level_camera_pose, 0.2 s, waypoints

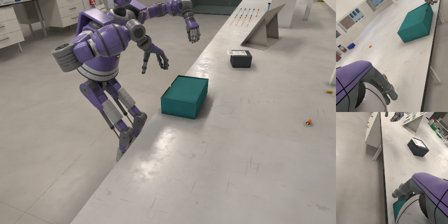R -78 440 1047, -5 100 -5, 75 7 65, 96, tips 16 -12 123, 21 104 125, 4 106 126, -12 107 121. L 143 436 1487, 8 100 -6, -36 8 93, 29, tips 15 -24 124, 21 -68 125, 4 -69 125, -13 -69 121. Base. Camera 1479, -1 55 83, 100 2 0
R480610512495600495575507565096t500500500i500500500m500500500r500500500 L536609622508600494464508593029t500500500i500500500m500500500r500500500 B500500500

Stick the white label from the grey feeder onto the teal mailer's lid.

Rt499500500i500501500m499500500 L545608624515598487452519586025t500498500i500503500m500503500r500503500
